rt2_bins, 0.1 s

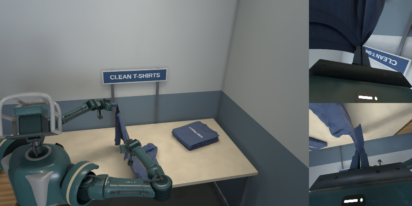R 472 -161 1153, 55 54 -64, -71 71 0, 5. L 775 126 1226, 90 -27 -34, 28 96 0, 2. Base. Camera -480 -777 2045, 80 38 -46, 44 -90 3

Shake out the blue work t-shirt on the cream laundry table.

0 130 133 128 128 128 128 246 130 133 128 128 127 128 255 128 128 128
